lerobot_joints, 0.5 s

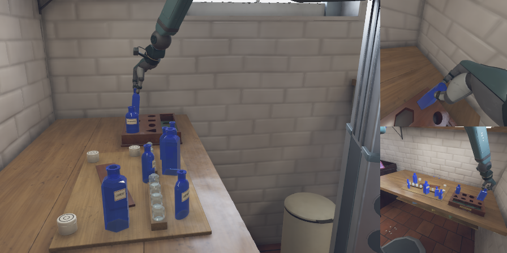R joints 27 88 54 -1 23, 712 -301 953, 17 17 -97, 71 -70 0, 9, tips 16 30 124, 15 64 125, 7 44 68. Torso joints 947. Camera 145 840 1159, 28 -92 -28, -96 -29 0
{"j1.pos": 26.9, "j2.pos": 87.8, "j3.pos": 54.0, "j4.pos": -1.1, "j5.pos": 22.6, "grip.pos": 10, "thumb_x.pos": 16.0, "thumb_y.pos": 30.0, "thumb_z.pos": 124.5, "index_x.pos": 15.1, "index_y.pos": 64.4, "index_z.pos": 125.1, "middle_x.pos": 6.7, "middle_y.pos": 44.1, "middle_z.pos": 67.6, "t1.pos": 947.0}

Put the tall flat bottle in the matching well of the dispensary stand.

{"j1.pos": 26.5, "j2.pos": 89.2, "j3.pos": 52.2, "j4.pos": -0.7, "j5.pos": 22.9, "grip.pos": 0, "thumb_x.pos": 15.0, "thumb_y.pos": 34.0, "thumb_z.pos": 123.5, "index_x.pos": 15.4, "index_y.pos": 60.2, "index_z.pos": 124.2, "middle_x.pos": 6.6, "middle_y.pos": 44.1, "middle_z.pos": 67.4, "t1.pos": 947.0}
